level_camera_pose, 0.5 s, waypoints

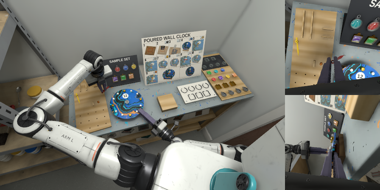R 16 702 328, -72 0 69, 0 100 0, 6. L -205 658 446, -7 99 11, 84 0 54, 10. Base. Camera 744, 3 85 53, 100 -4 0
R504675332428500569500600500006 L449664362493599511584500554010 B500500500

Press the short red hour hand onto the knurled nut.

R504675332427500569500600500000 L480660349501599516600499497000
